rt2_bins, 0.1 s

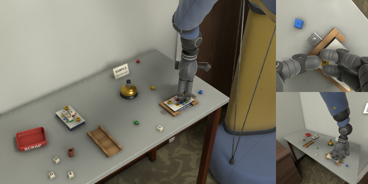R 248 -541 24, -1 0 -100, 95 -30 -1, 0, tips 0 -13 158, 15 6 159, -15 12 160. Camera 1293 -826 919, -77 7 -64, 9 100 0

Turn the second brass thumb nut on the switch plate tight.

0 128 128 128 127 128 101 255 128 128 128 128 128 128 128 128 128
